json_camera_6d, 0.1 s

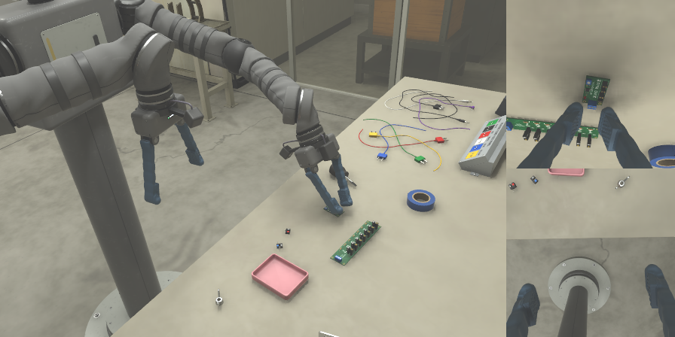R -154 18 838, 9 83 55, -49 52 -70, 124. L 205 84 994, 41 90 15, 73 -43 52, 20. Camera 1490, -9 -83 -55
{"right": {"position": [-0.154, 0.018, 0.838], "rotation": [0.865, 0.208, -0.457, -0.494, 0.521, -0.696], "gripper": 0.124}, "left": {"position": [0.205, 0.084, 0.994], "rotation": [-0.537, 0.104, 0.837, 0.735, -0.430, 0.524], "gripper": 0.020}}

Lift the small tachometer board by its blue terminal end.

{"right": {"position": [-0.154, 0.018, 0.838], "rotation": [0.865, 0.208, -0.457, -0.494, 0.521, -0.696], "gripper": 0.124}, "left": {"position": [0.209, 0.094, 0.995], "rotation": [-0.537, 0.107, 0.837, 0.734, -0.430, 0.525], "gripper": 0.020}}
